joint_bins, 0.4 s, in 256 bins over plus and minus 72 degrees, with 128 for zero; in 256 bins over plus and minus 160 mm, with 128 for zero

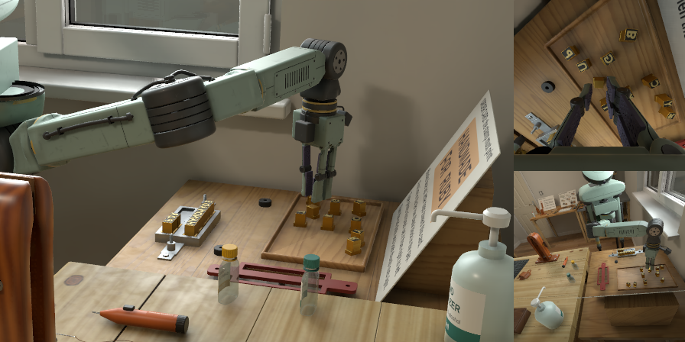R joints 33 109 -86 87 -72 94 11, 762 119 62, 0 0 -100, 70 -71 0, 24. Torso joints 575. Base. Camera 635 -1395 585, 1 95 -31, 100 0 4

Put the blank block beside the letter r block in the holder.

128 126 125 130 126 125 132 49 128 128 128 128
